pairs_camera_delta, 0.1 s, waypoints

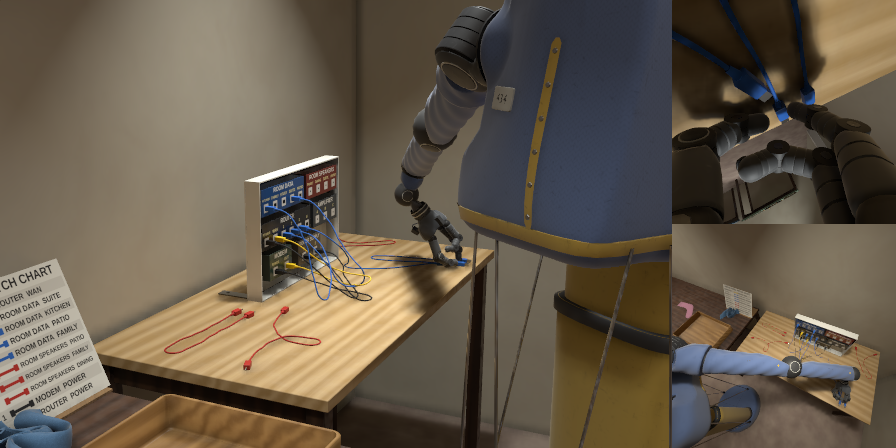R 390 105 2656, 64 75 17, 55 -60 59, 0, tips 0 -28 170, 15 13 178, -15 -25 119. Base. Camera 1573, 0 -97 -23

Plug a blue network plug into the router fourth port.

position x=+0 y=+0 z=+2 rotation rx=+0.0 ry=-0.3 rz=-0.1 grip=+1 thumb thumb_x=+0 thumb_y=+0 thumb_z=+0 index index_x=+0 index_y=+0 index_z=+0 middle middle_x=+0 middle_y=+0 middle_z=+0 | base forward=+0 left=+0 turn_left=+0.0
